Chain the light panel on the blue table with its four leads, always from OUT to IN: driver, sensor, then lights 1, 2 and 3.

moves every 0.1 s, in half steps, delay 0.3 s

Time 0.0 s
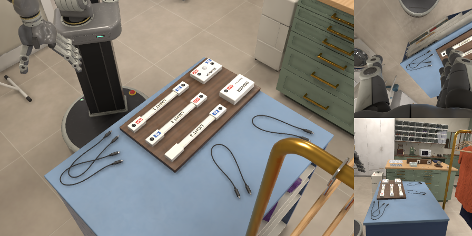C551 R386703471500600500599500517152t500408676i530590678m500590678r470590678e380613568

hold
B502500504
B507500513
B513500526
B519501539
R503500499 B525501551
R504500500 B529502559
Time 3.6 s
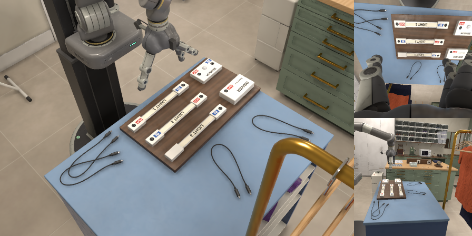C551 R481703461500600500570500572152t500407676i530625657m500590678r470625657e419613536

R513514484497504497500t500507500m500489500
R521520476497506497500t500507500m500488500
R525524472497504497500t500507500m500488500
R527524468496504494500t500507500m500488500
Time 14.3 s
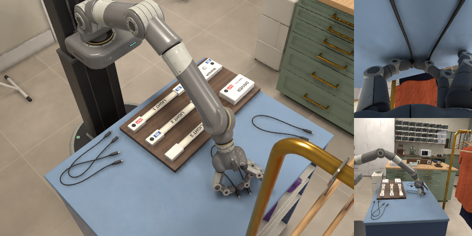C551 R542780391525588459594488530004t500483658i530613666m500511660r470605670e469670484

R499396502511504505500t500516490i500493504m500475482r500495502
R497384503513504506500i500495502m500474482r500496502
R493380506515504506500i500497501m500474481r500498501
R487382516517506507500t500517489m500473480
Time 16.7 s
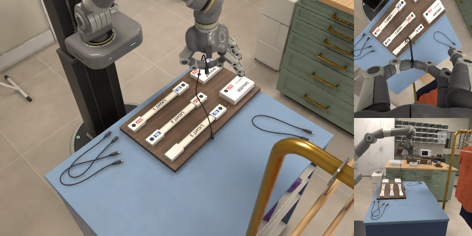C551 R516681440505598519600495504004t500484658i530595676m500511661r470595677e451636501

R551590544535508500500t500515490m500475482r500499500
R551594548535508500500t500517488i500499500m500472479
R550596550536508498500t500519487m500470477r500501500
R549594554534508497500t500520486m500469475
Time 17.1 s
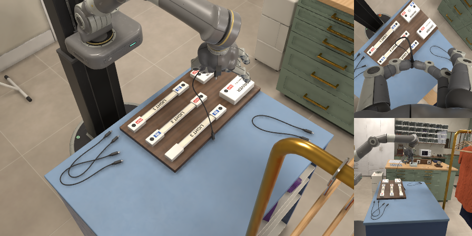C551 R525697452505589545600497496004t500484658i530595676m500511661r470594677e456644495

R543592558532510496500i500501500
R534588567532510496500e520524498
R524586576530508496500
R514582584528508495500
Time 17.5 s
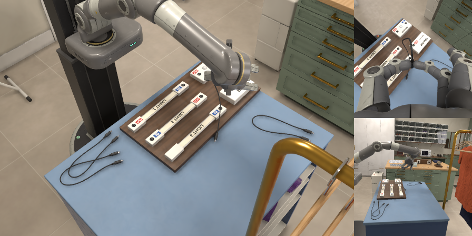C551 R536718464508574567599498489004t500484658i530593676m500511661r470595677e463654490

R505580589528508497500
R501576583523508497500
R501574572521508496500
R500562555517506496500
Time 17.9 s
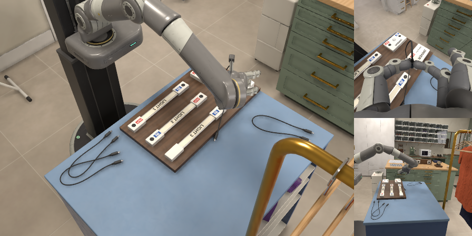C551 R541736482514556582599499483004t500484658i530594677m500511661r470595677e466658489

R498550534510502498500
R499532517
R499518506t500517488i500498500m500472480r500498500
R500506500500502500500t500514490i500495502m500477484r500495502
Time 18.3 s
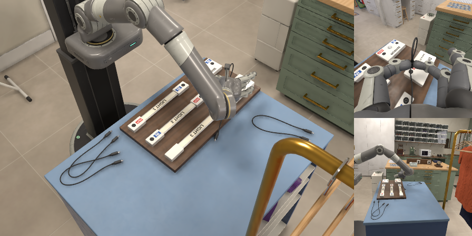C551 R541751497519543588598500479004t500484658i530594677m500511661r470594677e468662488

R501502498t500511493i500494502m500482488r500495502
Rt500509494i500498501m500484490r500498501
Ri500501499r500501499
Ri500503499r500503499
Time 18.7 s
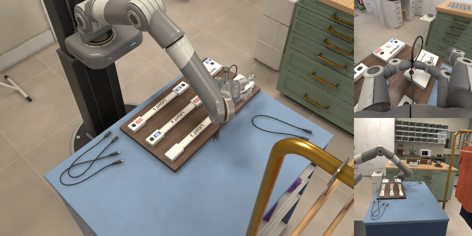C551 R542755498520542589598500478004t500484658i530591678m500511661r470591678e469665488

R498498499500508500500i500504499r500503499
R497496501500518500500e492470514
R495492502500534500500
R495490502500546500500t500511493i500501499m500483489r500501499
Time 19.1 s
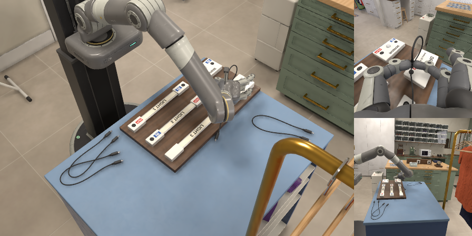C551 R542755498521542588597500477004t500483658i530592677m500511661r470592677e469665488

R492492499498554499500t500513492m500480487
R492496499498556499500t500515490m500477484
R493502501500556500500t500517489m500474481
R495506502500552500500t500518487m500471478r500501500e482456538
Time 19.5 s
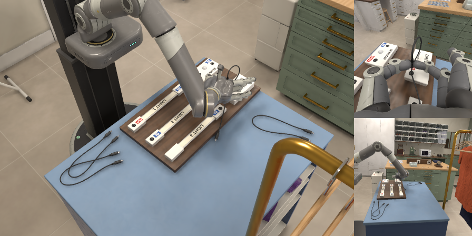C551 R541753498545542579587500451004t500483658i530594677m500511661r470593677e465654492

R496506500499538502500t500520486m500469476
R499504502499524502500
R500502500500512500500t500519487i500499500m500470478r500499500
Rt500516489i500496502m500475482r500496502
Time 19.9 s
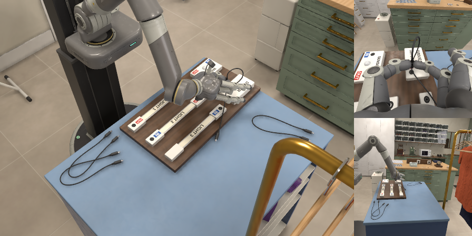C551 R540754498572542555561500420004t500484658i530595676m500511661r470595676e459642499

Rt500513491i500493503m500479486r500493503
Rt500510494i500495502m500485490r500495502
R500502500501500498500i500499500r500499500
R500510500504500491500i500503499r500503499
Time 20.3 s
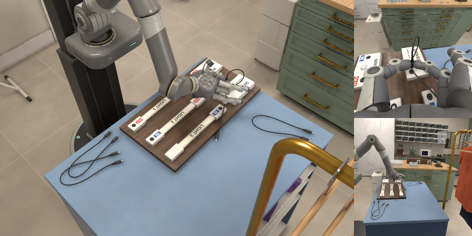C551 R540755498576542549554500416004t500483658i530592677m500511661r470593677e458639502

R501520498504500485500
R501524498504500485500t500511493i500504499m500483489r500504498
R498524499505500489500t500513491i500503499m500480486
R497520501502500494500t500513492i500501500m500480487r500501499
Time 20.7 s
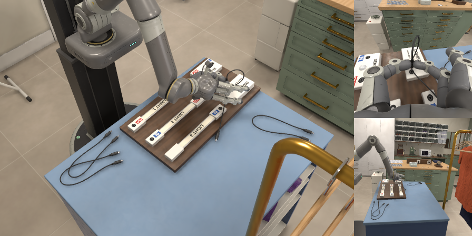C551 R541756498578538550554499416004t500483658i530591678m500511661r470591678e458641500

R500514500t500510493m500483489
R500508500m500485490
R500506500
R500504500t500510494i500500499r500501500
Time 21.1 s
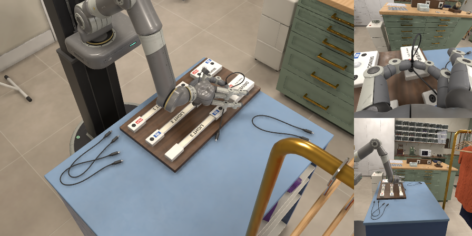C551 R540760498580531551554498416004t500483658i530594677m500511661r470594676e459648493

R500504500
hold
R500504500
hold
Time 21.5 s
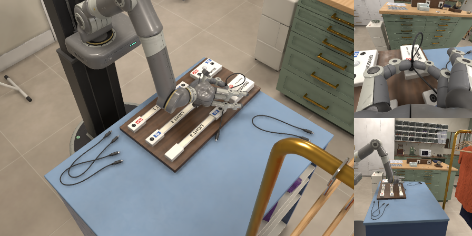C551 R541762498580531551554498416004t500483658i530593677m500511661r470594676e460649492

R500506500t500511493i500501500m500483489
Rt500513492m500480487
Rt500515490m500477484
Rt500517488m500474481
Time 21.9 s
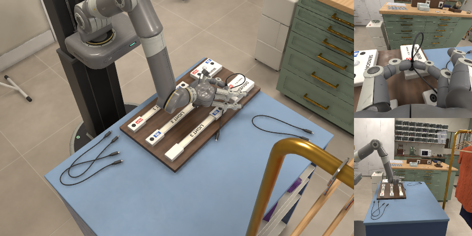C551 R541762498580531551554497416004t500483658i530594676m500511661r470594676e460650492

Rt500519487m500471478
R500506500500500500500t500515490m500476484
R502502501t500505497m500491495
R502498501t500499500m500501500
Rt500498500m500502500
Rt500496500m500504500
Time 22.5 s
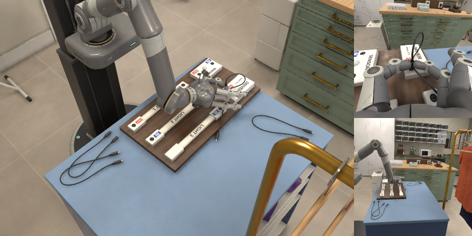C551 R540762498581531551554497416004t500483658i530595676m500511661r470594676e460650492

R500498500t500494500i500504498m500507500r500504498
Rt500491500i500515492m500512500r500516491
R500498500t500494500i500520489r500517491
R500498500i500520488m500506500r500516490
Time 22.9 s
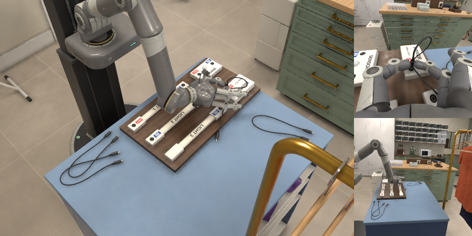C551 R541762498580531551554498416009t500481658i530595676m500513661r470595676e460650492

R503498503i500515489r500514490
R506500507i500510492r500513490
R508500508
R508500506i500505496r500505496
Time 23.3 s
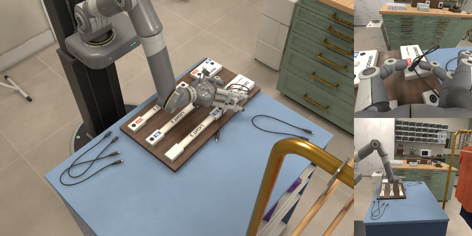C551 R541762498580531551554498416025t500475658i530617664m500523661r470613666e460649492

hold
R502500501r500501499
Rt500505500m500495499
Ri500502498m500494499
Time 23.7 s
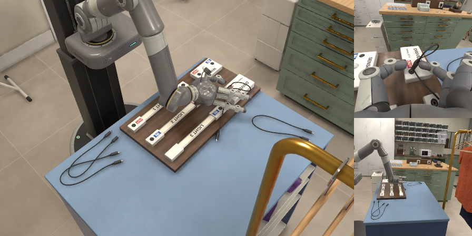C551 R542762499580531551554498416026t500474658i530623659m500524661r470624658e461649493

Rt500505500
Rt500504500m500495500
Rm500495500
Rt500503500m500495500
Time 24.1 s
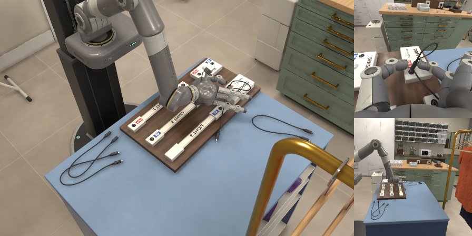C551 R543762499580531551554497416018t500478658i530623659m500519660r470624657e461649493

Rt500504500m500495500
Rt500504500m500495500
Rt500504499m500495500
Rt500501499m500498500
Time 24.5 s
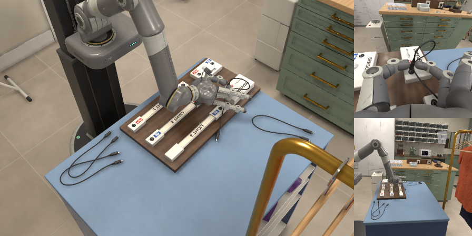C551 R543762499580531551554497416010t500481658i530622659m500514660r470624657e461649493

Rt500507495i500501499m500489493r500497503
Rt500515490i500497502m500478484r500493506
Rt500520486i500493505m500470476
Ri500492506r500492506
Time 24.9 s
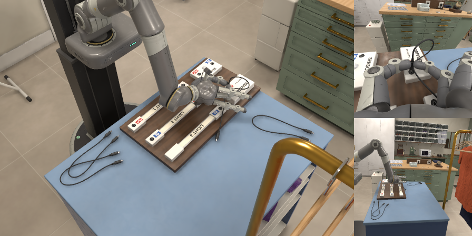C551 R543762499580531551554498416005t500483659i530622659m500511661r470624657e461649493

Rt500521485i500495504m500468475r500492506
Ri500498501r500492506
Rr500492505
Ri500499500r500492505
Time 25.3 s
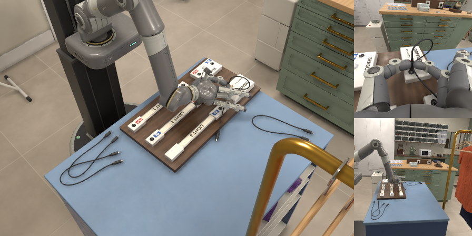C551 R543762499580531551554498416004t500484658i530611668m500511660r470617663e461649493

Rt500522485i500495503r500492505
R500502500i500493504r500492505
hold
Ri500495502
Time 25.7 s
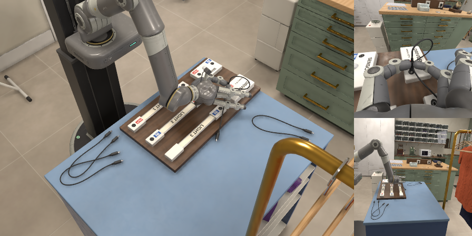C551 R543762499580531551554498416004t500484658i530608670m500510660r470606671e461649493

Ri500496502
Ri500496502
Rt500521485i500495502
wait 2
Rt500511493i500501500m500482489
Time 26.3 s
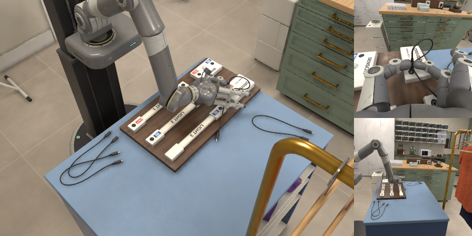C551 R543762499580531551554498416003t500484659i530599675m500511661r470600675e461650493

Rt500501500i500502499m500499500
Rt500498500m500501500
Rt500497500m500503500
Rt500495500i500501500m500504500
Rt500492500i500508496m500509500r500507496
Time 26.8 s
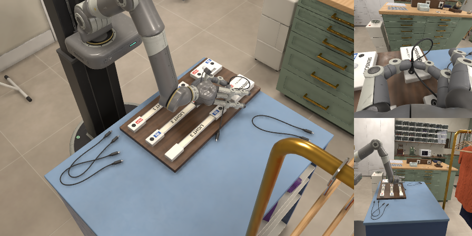C551 R543762499580531551554497416004t500484659i530596676m500511661r470600675e461650493

Rt500492499i500517490m500511499r500514491
Rt500495499i500518489r500519487
Ri500516489r500517488
Ri500512491r500512491
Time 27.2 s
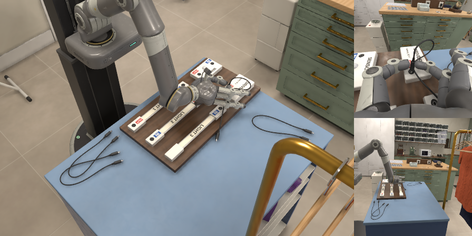C551 R543762499580531551554497416012t500479659i530599674m500515661r470601674e461650493

Ri500508493r500507494
hold
Ri500503498
R500498500r500503497
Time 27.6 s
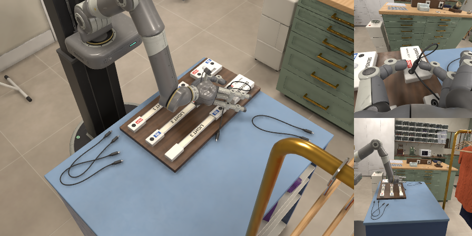C551 R543762499580531551554497416026t500474658i530619662m500524660r470621660e461650493

hold
Rr500504496
hold
hold
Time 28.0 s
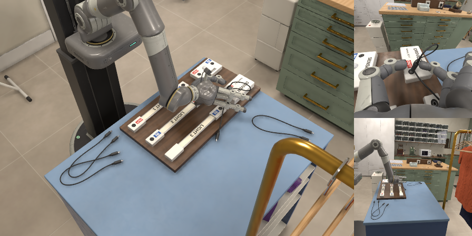C551 R543762499580531551554498416026t500474658i530624657m500524660r470622660e461650493

Rr500504496
Rr500503497
hold
hold
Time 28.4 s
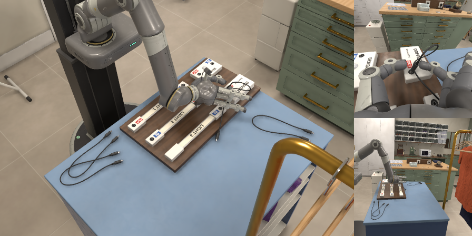C551 R543762499580531551554498416026t500474658i530625657m500524660r470622660e461649493

R505500498
R512500497r500503497
R515502496
R513502495
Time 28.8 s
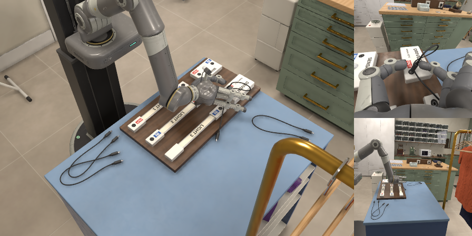C551 R543762499580531551554498416026t500474658i530625657m500524660r470621660e461649493

Rr500503497
R501500498
Rt500504500m500496500r500505496
Rt500505500m500495500
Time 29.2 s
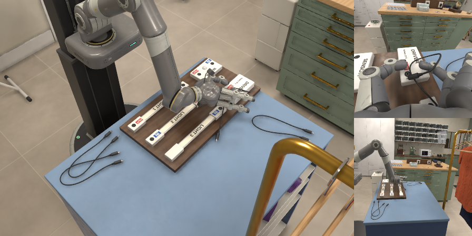C551 R546762498580531551554497416026t500474658i530625657m500524660r470620661e462651493

hold
Rt500504500m500495500
Rm500495500
Rt500503500m500495500
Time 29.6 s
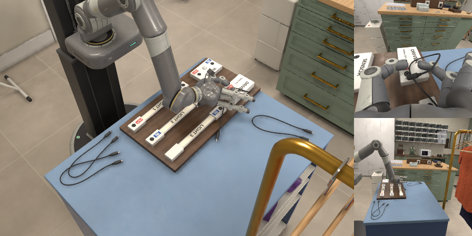C551 R546762498580531551554497416020t500477658i530625657m500520660r470622660e462651493

Rt500503500m500495500
Rt500504500m500495500
Rt500504500m500495500
Rt500504500m500495500
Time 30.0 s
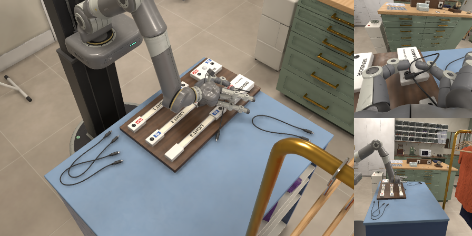C551 R546762498580531551554497416011t500480658i530625657m500515660r470623659e462651493

Rt500505499m500495500
Rt500505499m500495500
Rt500505500m500495500
Rt500505500m500495500
